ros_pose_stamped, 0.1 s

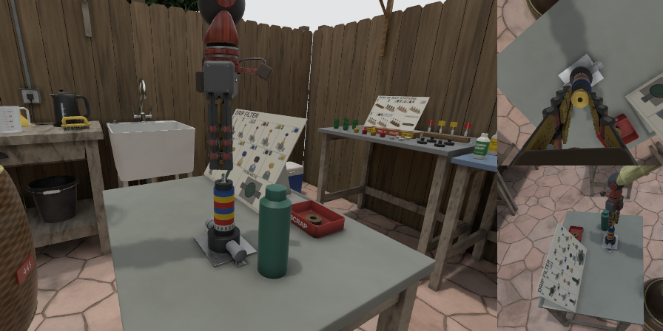R 586 -29 207, 0 -1 -100, 34 94 -1, 27. Base. Camera 481 -540 338, 29 92 -27, 96 -29 2
pose: {position: {x: 0.5856, y: -0.0293, z: 0.2070}, orientation: {x: -0.175, y: -0.985, z: 0.003, w: 0.001}}
gripper: {position: 0.0267}
base: {forward: 0.0000, left: 0.0000, turn_left: 0.000}

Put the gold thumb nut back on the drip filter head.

pose: {position: {x: 0.5874, y: -0.0265, z: 0.2014}, orientation: {x: -0.136, y: -0.991, z: -0.001, w: 0.001}}
gripper: {position: 0.0000}
